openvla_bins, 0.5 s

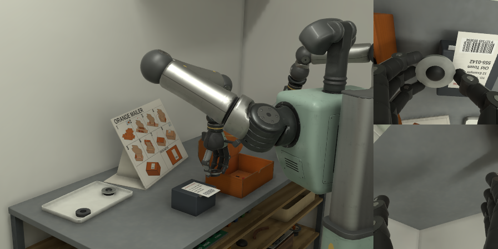R 424 -26 2004, -14 82 56, -93 9 -36, 126, tips 0 -76 145, 23 73 147, 0 74 147, -23 74 147. L 96 162 1646, -3 97 26, -59 19 -78, 48, tips 0 33 144, 23 -26 146, 0 -33 147, -23 -21 146. Base. Camera 721, 2 -96 -27

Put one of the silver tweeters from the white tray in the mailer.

128 128 128 128 128 128 255 128 128 128 128 128 128 128 128 128 128 128 128 195 129 189 128 128 128 66 128 128 128 128 128 128 128 128 128 128 128 128 128 128 128
